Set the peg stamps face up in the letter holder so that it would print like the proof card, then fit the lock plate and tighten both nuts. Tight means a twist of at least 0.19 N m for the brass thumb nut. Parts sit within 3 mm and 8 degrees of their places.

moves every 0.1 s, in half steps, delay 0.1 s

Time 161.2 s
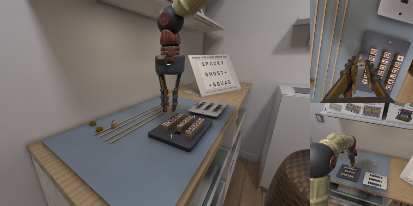C517 R513541370500600501590501457017e595420322

R512498411498534500500
R508502445498522500500
R504506472498510500500
R501514490
R502518498
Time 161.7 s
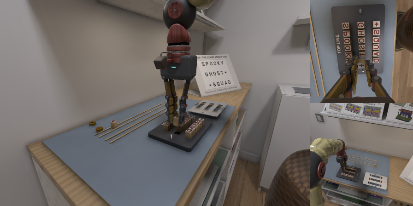C517 R515543354500600500579500439017e598420318

R502514500
R502504500500500500500
R502498498
hold
hold
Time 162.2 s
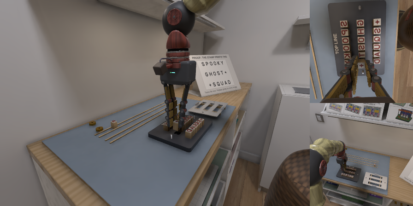C517 R515545354500600500579500439017e597420319

hold
R504498500
R504504500
R504508500
R504510500
R506508498
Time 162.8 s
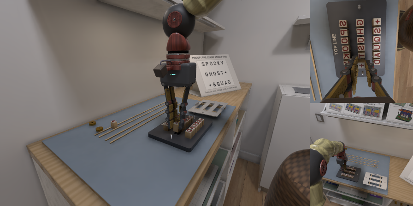C517 R515547354500600500579500439017e596420319

R506508498
R504506498
R502508498
R502508498
R502508498
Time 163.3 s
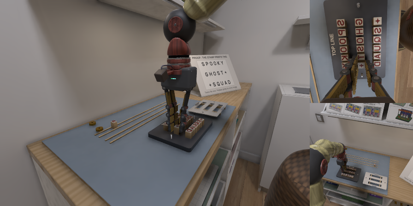C517 R515550354500600500579500439017e595421319

hold
hold
R502498500500500500510
hold
hold
hold
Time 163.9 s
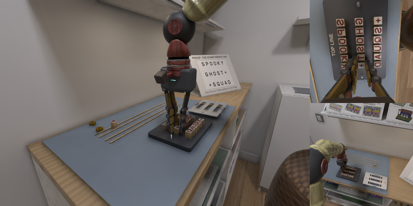C517 R515550354500600500579500439020e595421320

hold
R504494498
hold
hold
hold
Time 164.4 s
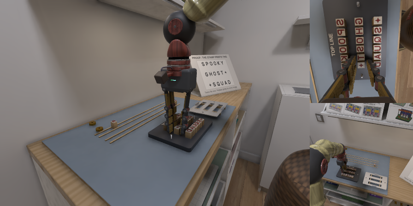C517 R515550353500600500579500439027e595421319

R502492502
R504484504500500500540
R513472513500500500540
R526464526500500500540
R546470551500500500540
R561482572500500500540
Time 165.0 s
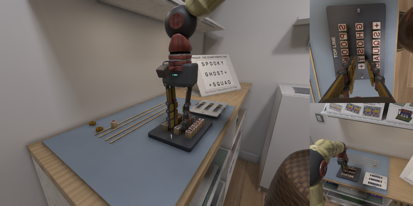C517 R520544359500600500579500439029e600419319

R574492591500500500540
R581496601500500500540
R585498605500500498540
R587498604502500498540
R585498605502500498540
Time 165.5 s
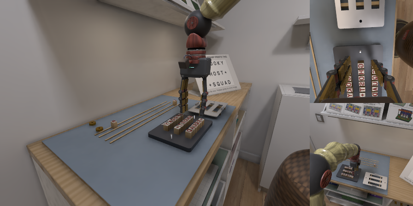C517 R537544381499600499579500439065e604419323

R585498603502500498540
R585500603502500498540
R581502599502500498540
R570512584502500498536
R555522567
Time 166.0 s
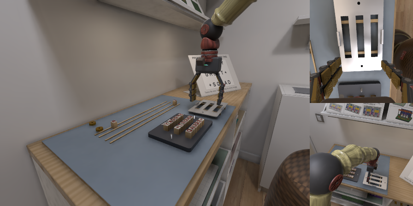C517 R557544407499600499579500439109e605421333

R537532542
R519532521
R508522505
R502508502
R502500500
